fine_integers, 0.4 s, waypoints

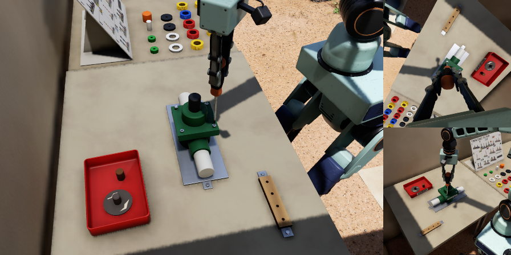R 437 15 270, 0 0 -100, 79 61 0, 28. Base. Camera 726 516 717, -27 -62 -74, -92 40 1
43722,1488,26975,13785,28208,-41,2839,0,0,0

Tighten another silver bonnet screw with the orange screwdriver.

43767,1473,26952,11060,29384,-28,0,4,-1,0
